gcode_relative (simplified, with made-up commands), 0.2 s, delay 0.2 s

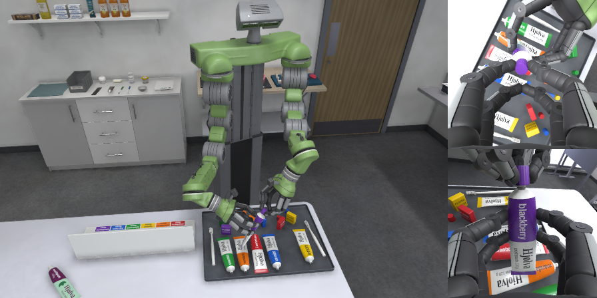R 551 -265 146, 58 70 -41, 81 -54 23, 31, tips 18 -23 146, 18 24 146, -18 26 146, -18 -26 146. L 555 -215 198, -4 -49 -87, -99 -8 8, 12, tips 19 13 146, 18 -15 146, -18 -5 143, -18 6 143. Base. Camera 1247 -691 1005, -77 34 -55, 41 91 -1

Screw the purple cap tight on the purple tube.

T1 G91 G1 X-0.4 Y0.6 Z0.2 A0.2 B1.5 C2.1 S16.4
T2 G91 G1 X6.0 Y-3.8 Z1.1 A0.8 B-11.9 C-22.1 S0.4
